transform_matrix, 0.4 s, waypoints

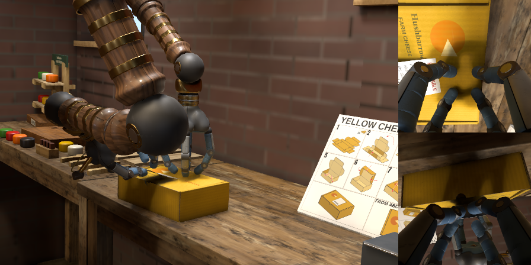R 406 63 118, 79 15 -59, 35 67 65, 24, tips 0 -11 179, 22 -2 176, 0 32 179, -32 0 179. L 556 97 98, 1 0 -100, 51 86 1, 44, tips 0 31 179, 32 0 179, 0 -32 179, -31 0 179. Base. Camera -165 -1270 452, 48 86 -16, 88 -48 4
right matrix: -0.495 0.353 0.794 0.406 0.723 0.674 0.151 0.063 -0.482 0.649 -0.589 0.118; gripper: 0.024; thumb: 0.000 -0.011 0.179; index: 0.022 -0.002 0.176; middle: 0.000 0.032 0.179; ring: -0.032 0.000 0.179
left matrix: -0.862 0.507 0.008 0.556 0.507 0.862 0.005 0.097 -0.004 0.008 -1.000 0.098; gripper: 0.044; thumb: 0.000 0.031 0.179; index: 0.032 0.000 0.179; middle: 0.000 -0.032 0.179; ring: -0.031 0.000 0.179
base: 0.000 0.000 0.000

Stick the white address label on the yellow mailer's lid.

right matrix: -0.494 0.354 0.794 0.394 0.723 0.674 0.149 0.060 -0.483 0.648 -0.589 0.119; gripper: 0.023; thumb: 0.000 -0.011 0.178; index: 0.022 -0.001 0.176
left matrix: -0.861 0.509 -0.002 0.556 0.509 0.861 -0.001 0.098 0.002 -0.002 -1.000 0.092; gripper: 0.047; thumb: 0.000 0.035 0.180; middle: 0.000 -0.032 0.178; ring: -0.034 0.001 0.180
